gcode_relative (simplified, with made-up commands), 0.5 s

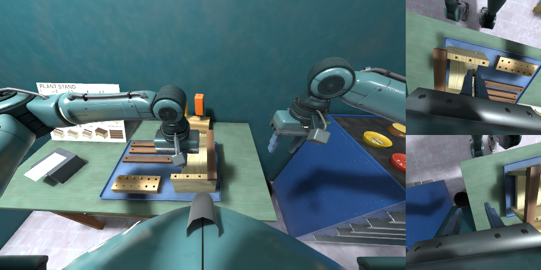R 368 -236 246, 0 1 -100, 2 100 1, 50. L 350 65 200, 0 0 -100, 3 100 0, 6. Base. Head 0 45. Camera 111 0 559, 71 0 -71, 0 -100 0

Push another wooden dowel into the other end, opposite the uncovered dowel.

T2 G91 G1 X-7.7 Y-46.2 Z-25.8 A0.0 B0.0 C0.0 S0.0
